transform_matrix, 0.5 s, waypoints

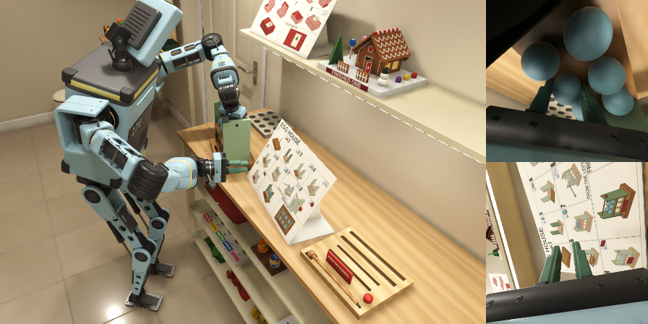R 547 -121 164, 96 29 -4, -4 0 -100, 20. L 471 180 161, 15 31 -94, -92 39 -2, 42. Base. Camera 693 -1254 999, -11 81 -58, 99 14 1
right matrix: 0.290 -0.043 0.956 0.547 -0.957 -0.004 0.290 -0.121 -0.009 -0.999 -0.042 0.164; gripper: 0.020
left matrix: -0.359 -0.921 0.149 0.471 -0.866 0.388 0.314 0.180 -0.347 -0.016 -0.938 0.161; gripper: 0.042
base: 0.000 0.000 0.000

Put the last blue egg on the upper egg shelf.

right matrix: 0.290 -0.043 0.956 0.548 -0.957 -0.005 0.290 -0.121 -0.007 -0.999 -0.043 0.164; gripper: 0.019
left matrix: -0.368 -0.918 0.146 0.471 -0.864 0.396 0.312 0.180 -0.344 -0.011 -0.939 0.164; gripper: 0.057
